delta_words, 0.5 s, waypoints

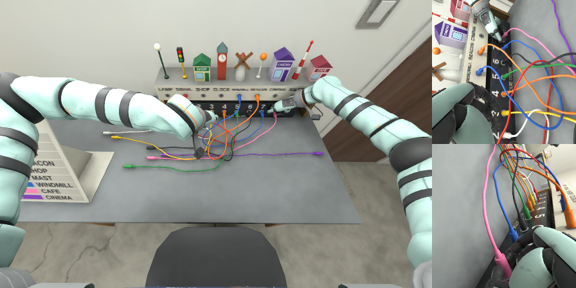R 263 469 472, 0 92 40, -100 0 0, 3, tips 19 29 89, 15 53 92, 5 37 53. L -45 375 312, -29 91 31, -72 0 -69, 29, tips 12 -11 91, 13 -68 91, 5 -37 63. Base. Head 0 46. Camera 501, 0 83 55, 100 0 0

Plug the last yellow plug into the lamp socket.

R left 1 up 57 near 26 cw 4 open 18t496487501i499511499m500499507 L up 1 near 1 tipaway 0 open 1t499500500i500500500m500500500 B500500500 E501500
